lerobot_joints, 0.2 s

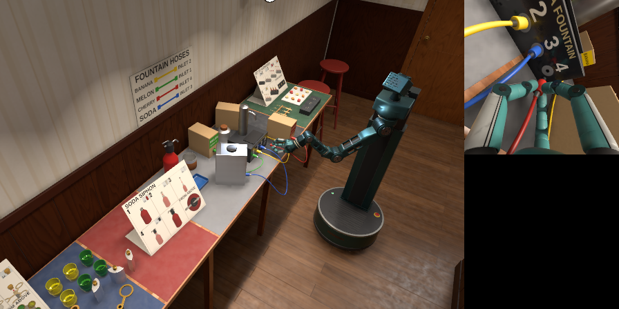R joints 51 40 91 7 -80 72, 450 -558 914, 8 -93 -37, -81 -27 51, 11, tips 0 -16 151, 7 4 147, -14 8 151. Torso joints 490. Base. Camera 2064 229 2286, -63 -44 -64, -60 80 4
{"j1.pos": 50.9, "j2.pos": 40.4, "j3.pos": 91.3, "j4.pos": 6.6, "j5.pos": -79.7, "j6.pos": 72.2, "grip.pos": 7, "thumb_x.pos": 0.0, "thumb_y.pos": -16.1, "thumb_z.pos": 151.0, "index_x.pos": 7.5, "index_y.pos": 4.3, "index_z.pos": 147.3, "middle_x.pos": -13.9, "middle_y.pos": 8.0, "middle_z.pos": 151.0, "t1.pos": 489.7, "forward.pos": 0.0, "left.pos": 0.0, "turn_left.pos": 0.0}

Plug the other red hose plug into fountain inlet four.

{"j1.pos": 50.9, "j2.pos": 40.3, "j3.pos": 91.1, "j4.pos": 6.8, "j5.pos": -79.3, "j6.pos": 71.7, "grip.pos": 11, "thumb_x.pos": -2.0, "thumb_y.pos": 12.4, "thumb_z.pos": 132.5, "index_x.pos": -6.0, "index_y.pos": -4.7, "index_z.pos": 137.8, "middle_x.pos": 16.1, "middle_y.pos": -18.0, "middle_z.pos": 121.5, "t1.pos": 489.7, "forward.pos": 0.0, "left.pos": 0.0, "turn_left.pos": 0.0}
